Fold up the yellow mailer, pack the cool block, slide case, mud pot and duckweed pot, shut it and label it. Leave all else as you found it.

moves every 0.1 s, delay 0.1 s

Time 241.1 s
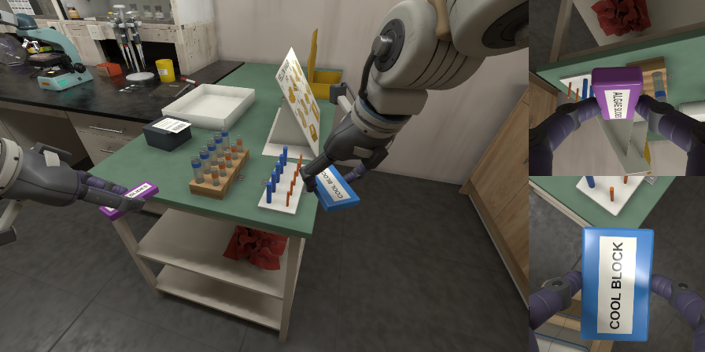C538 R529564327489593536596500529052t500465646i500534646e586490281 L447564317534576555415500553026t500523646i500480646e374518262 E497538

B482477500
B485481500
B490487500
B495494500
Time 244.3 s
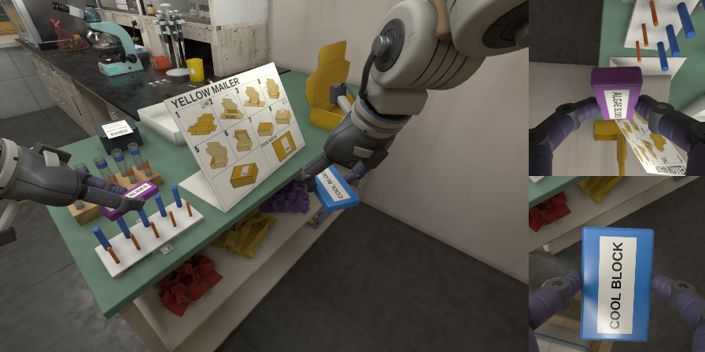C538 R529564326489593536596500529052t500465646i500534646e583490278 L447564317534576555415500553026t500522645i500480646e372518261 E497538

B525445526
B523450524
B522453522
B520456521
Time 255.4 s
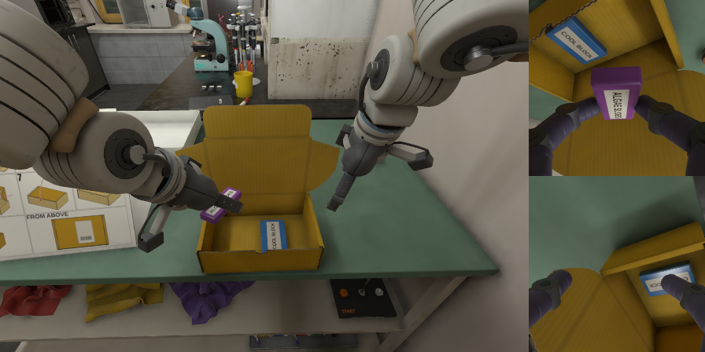C538 R538572334495594534447527419075t500454646i500545646e586496285 L485573323527579555410500544026t500522645i500480646e412505282 E497538

R521498502497541516500e517503496 L546513509500497500500e552506508
R520499502497540516500e518507499 L541518513e544516509
R518499503497537515500 L535522515e537519508
R511500502498524509500 L521514510e521514505
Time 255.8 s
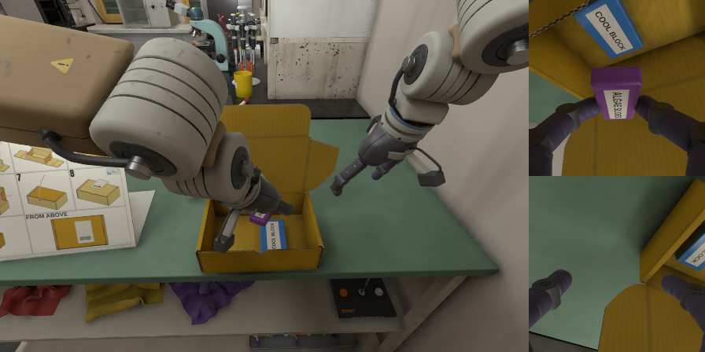C538 R547572336492594533404502471075t500454646i500545646e597498283 L506582329524579556408499540026t500522645i500480646e439508286 E497538

L506503503501500499500
hold
hold
hold
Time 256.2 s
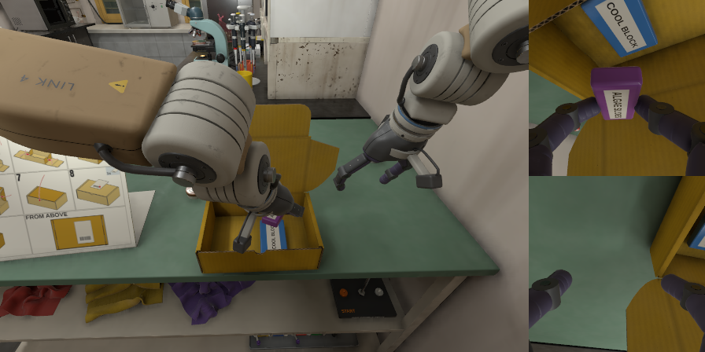C538 R548572336492594533402500478075t500454646i500545646e598499283 L507583330524579556408500540026t500522645i500480646e441509287 E497538

hold
hold
L498499500
hold
hold
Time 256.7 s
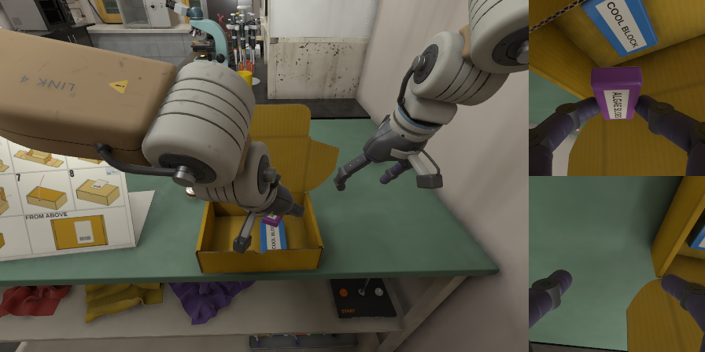C538 R548572336492594533402500478075t500454646i500545646e598499283 L507583331524579556408500540026t500522645i500480646e440510287 E497538

hold
L498514501
L497530503
L497536504
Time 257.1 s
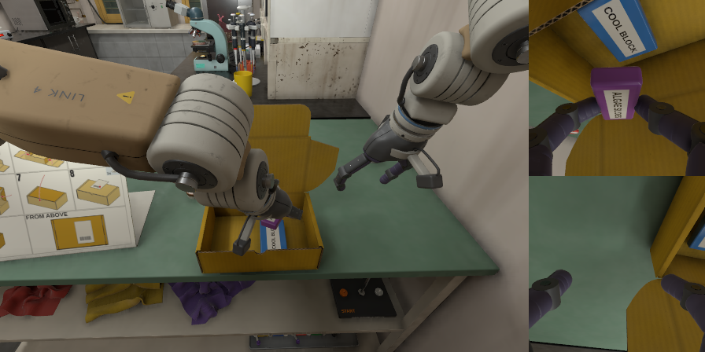C538 R548572336492594533402500478075t500454646i500545646e598499283 L507588331524579556408500540026t500522645i500480646e440511288 E497538

R499498499 L497534504
L498525502
L499518500
L499514499
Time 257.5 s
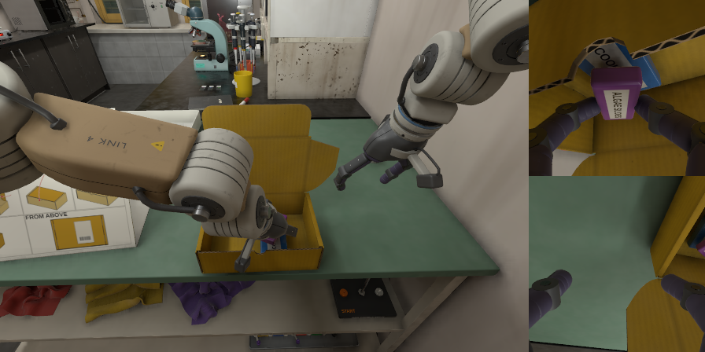C538 R548572336492594533402500478075t500454646i500545646e598499283 L506602333524579556408500540026t500522645i500480646e441521291 E497538

L498511499
L498506499
L499501499
hold
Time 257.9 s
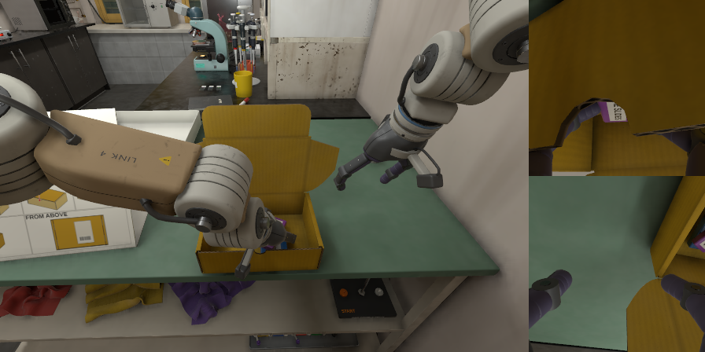C538 R548572336492594533402500478075t500454646i500545646e598499283 L506606333524579557408500540026t500522645i500480646e441525292 E497538

hold
Rt500497500i500503500 Lt500492497i500511497
Lt500499500i500501500
L499498499t500502500i500498500
Lt500504500i500496500
Lt500510500i500489500
Lt500510500i500489500
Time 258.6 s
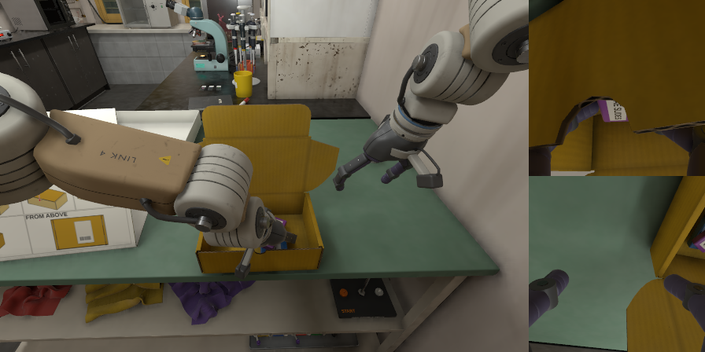C538 R548572336492594533402500478080t500451646i500548646e598499283 L506606333524579556408500540031t500525646i500477647e441525292 E497538

Lt500506500i500492500
Li500497500
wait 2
L499498498
L499497498
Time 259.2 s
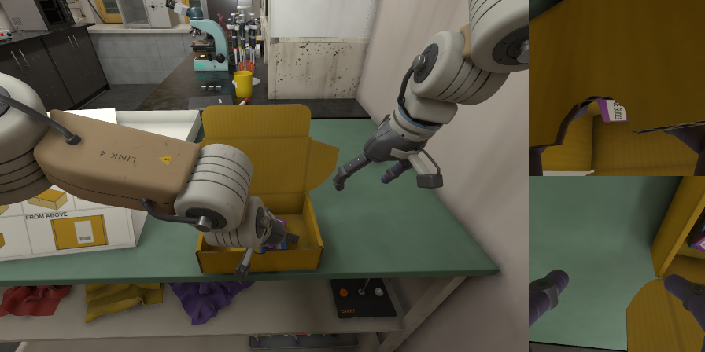C538 R548572336492594533402500478080t500451646i500548646e598499283 L506606333524579556408500540050t500533646i500467647e441525292 E497538

L499491499
L499481498e500487497
L500470496e499479494
L500460493e498474492
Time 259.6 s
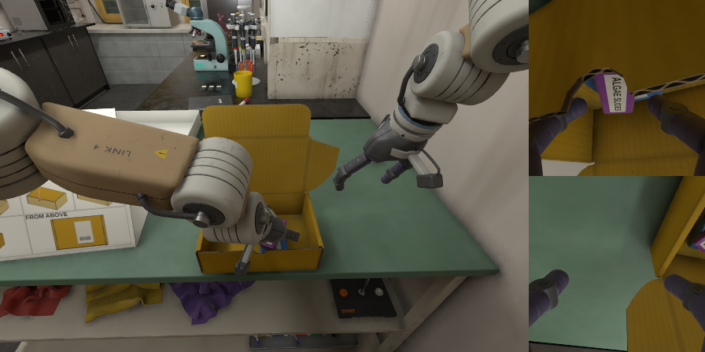C538 R548572336492594533402500478080t500451646i500548646e598499283 L506602333524579557408500540050t500533646i500467647e441522291 E497538

L496455491
L489454489499502501500
L480460488497504502500
L470469487496506502500
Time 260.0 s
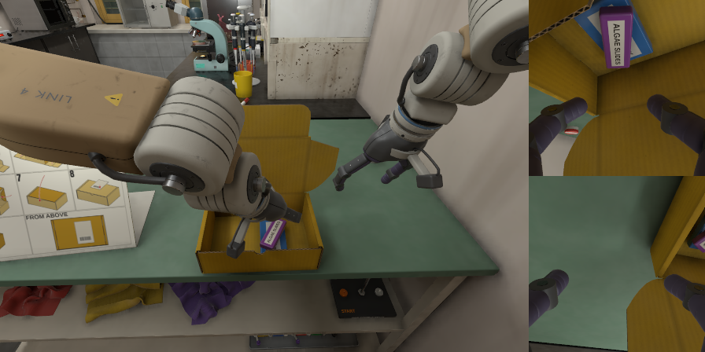C538 R548572336492594533402500478080t500451646i500548646e597499283 L503582329525579555409499542050t500533646i500467647e434507287 E497538

R498499495500502500500 L462473487496507503500
R497501488500504500500 L459477486495507503500
R497502482500505500500e499494495 L459477486495508503500e455490484
R497503481500505500500e497492494 L459478486495508503500e457492481
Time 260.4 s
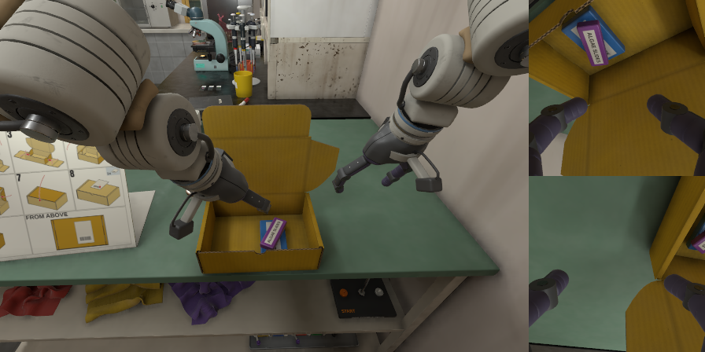C538 R548573334493594533402500481080t500451646i500548646e598499283 L490572324527583549413499550050t500533646i500467647e419503283 E497538

R497503481500506500500e497495497 L458478486495508503500e458494480
R497503482500506500500e497497500 L459478486495508503500
R497503482500505500500 L459478486495508504500
R497503482500505500500 L460479487495508504500
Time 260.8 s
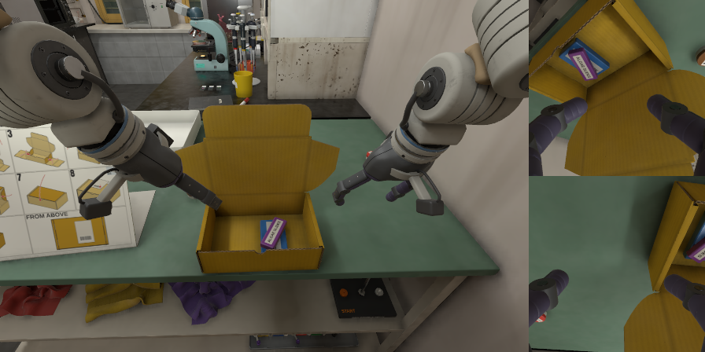C538 R547575326496594534401500490080t500451646i500548646e597496281 L472563318529587540420499560050t500533646i500467647e401499274 E497538

R498502486499505500500 L469483489496506503500e480497481
R499500493 L485491494497503501500e491497489
hold
hold
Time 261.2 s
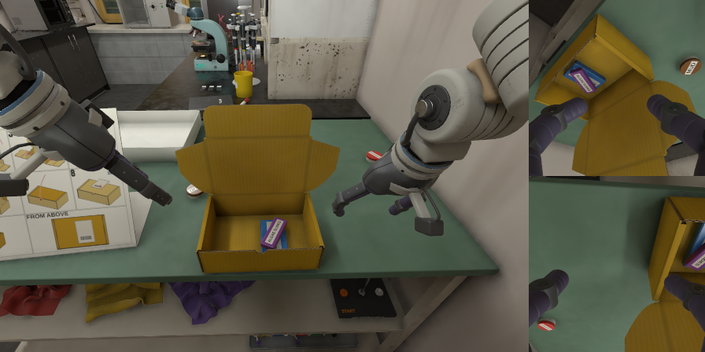C538 R546576321498594534400500496080t500451646i500548646e596495281 L460556314530590533425500567050t500533646i500467647e392498266 E497538

hold
hold
B501500500
B506503499
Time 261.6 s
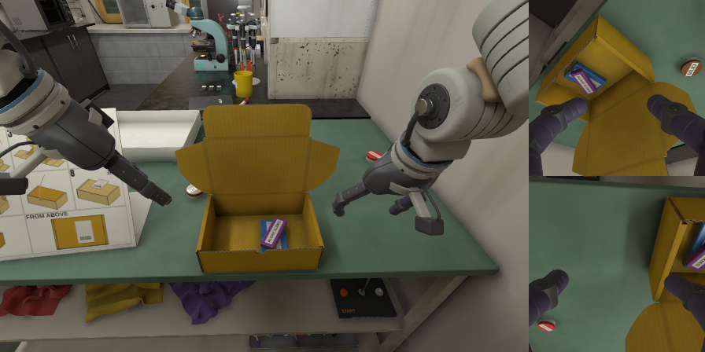C538 R546576321498594534400500496080t500451646i500548646e596495280 L460556314529590532425500567050t500533646i500467647e392498265 E497538

B516509497
B526514495
B531517494
B534519493
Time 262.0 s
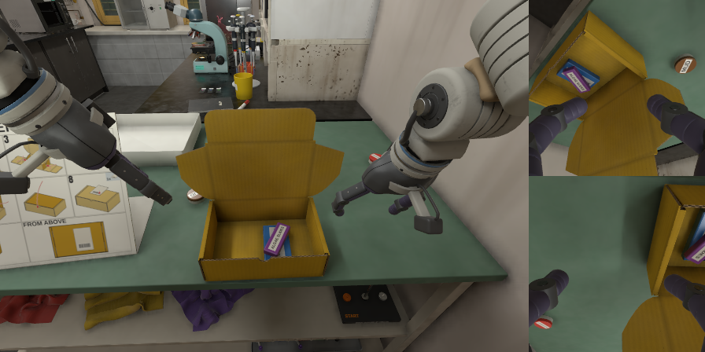C538 R546576322498594534400500496080t500451646i500548646e596495282 L460556315529590533425500567050t500533646i500467647e392498267 E497538

B531517494
B525514495
R502498496 B516509497
hold
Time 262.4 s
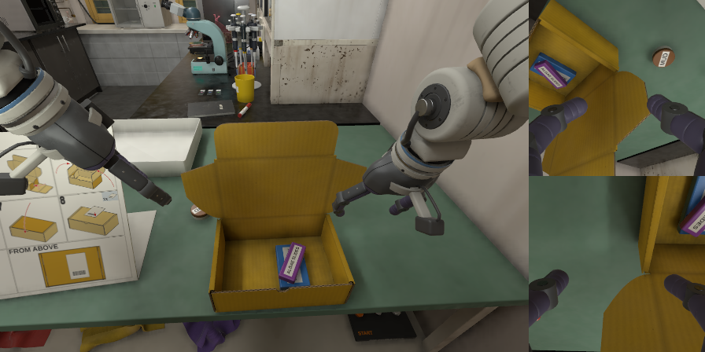C538 R546576321498594534400500496080t500451646i500548646e597495280 L460556314529590532425500567050t500533646i500467647e392498265 E497538

hold
hold
hold
hold
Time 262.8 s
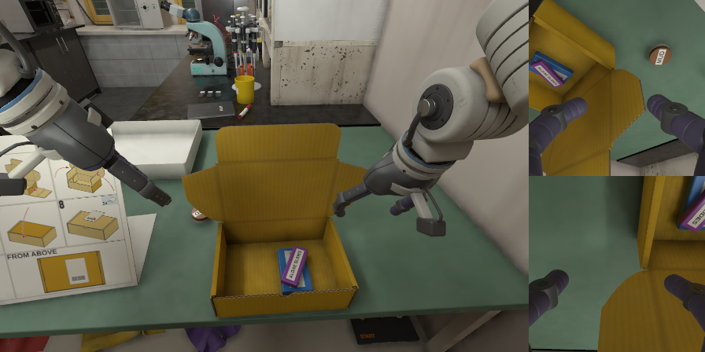C538 R546575321498594534400500496080t500451646i500548646e596495281 L460556314529590533426500567050t500533646i500467647e392498266 E497538

hold
hold
R514482500e509490485 L499498512499499501500t500505501i500495500
R527466502e519485474 L498498525498499502500t500513501i500487500
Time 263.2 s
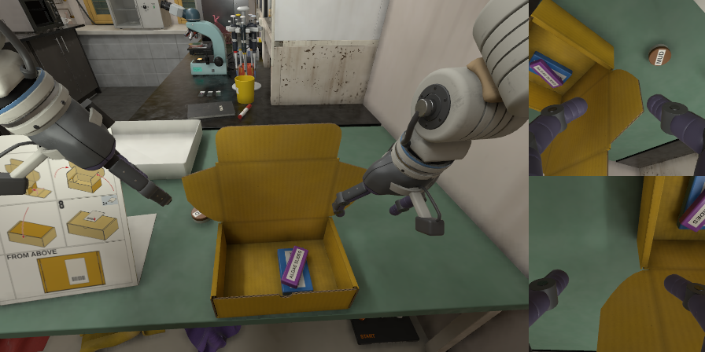C538 R546576321498594534400500496080t500451646i500548646e596495280 L460556314529590532425500567050t500533646i500467647e392498265 E497538

R532462502e521489474 L499498529497499503500i500487500e522492510
R533464505 L499497531497499503500e526490509
R533476515503502500500 L498496531498498503500
R530492525506503499500 L497497529498498503500
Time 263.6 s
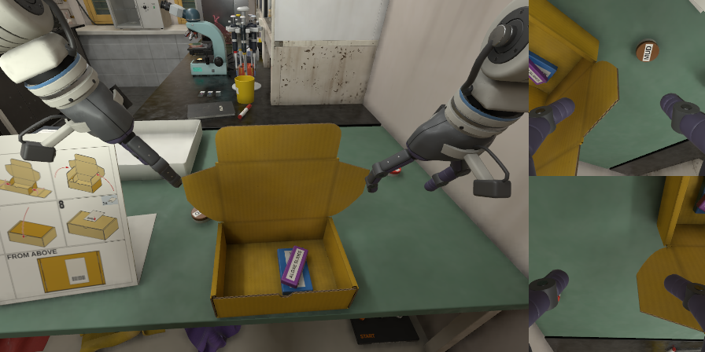C538 R559561323498594534400499495080t500451646i500548646e605490269 L459556327526592528425501566074t500546647i500455647e401495270 E497538

R527507532507503498500 L497498531498498503500
R521518535508503499500 L499499530498499503500
R520523537509503499500 L500504528498499503500
R520523536509504499500 L501510524498498503500
